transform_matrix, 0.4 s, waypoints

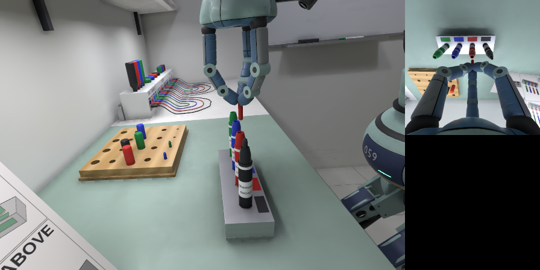R 436 206 198, -1 0 -100, 50 86 -1, 1, tips 0 -8 146, 8 5 146, -7 4 146. Base. Camera 475 514 277, 6 -91 -41, -100 -3 -9
matrix: -0.865 0.502 -0.005 0.436 0.502 0.865 -0.003 0.206 0.003 -0.005 -1.000 0.198; gripper: 0.001; thumb: 0.000 -0.008 0.146; index: 0.008 0.005 0.146; middle: -0.007 0.004 0.146
base: 0.000 0.000 0.000

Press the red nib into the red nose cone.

matrix: -0.865 0.502 -0.005 0.437 0.502 0.865 -0.002 0.205 0.003 -0.005 -1.000 0.182; gripper: 0.000; thumb: 0.000 -0.002 0.142; index: -0.001 0.000 0.140; middle: 0.003 -0.002 0.141
